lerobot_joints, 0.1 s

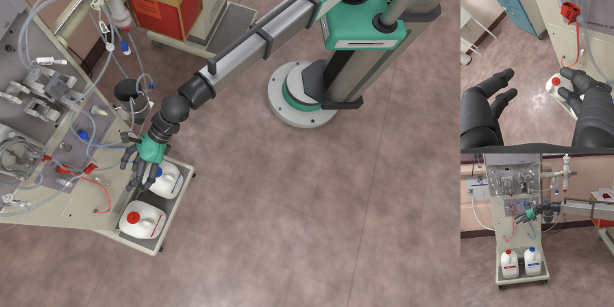R joints -42 173 187 4 -36 115, 814 707 718, 58 57 -58, 42 -82 -40, 70, tips 18 -43 147, 18 43 147, -18 43 147, -18 -43 146. Torso joints 531. Camera 563 888 1442, -4 -32 -95, -100 4 4
{"j1.pos": -42.3, "j2.pos": 173.3, "j3.pos": 187.2, "j4.pos": 3.5, "j5.pos": -35.5, "j6.pos": 114.8, "grip.pos": 55, "thumb_x.pos": 18.4, "thumb_y.pos": -42.8, "thumb_z.pos": 146.6, "index_x.pos": 18.4, "index_y.pos": 42.8, "index_z.pos": 146.8, "middle_x.pos": -18.4, "middle_y.pos": 42.6, "middle_z.pos": 146.8, "ring_x.pos": -18.4, "ring_y.pos": -42.6, "ring_z.pos": 146.4, "t1.pos": 530.9}

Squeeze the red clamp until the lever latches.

{"done": true}
